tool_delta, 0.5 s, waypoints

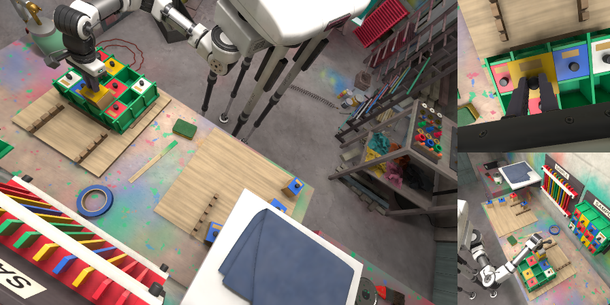R -329 683 476, -10 98 -15, -86 -1 51, 16. Base. Camera 1753, 21 91 36, 97 -22 0

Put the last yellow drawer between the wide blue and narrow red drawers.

R497499514500502500484 B500500500
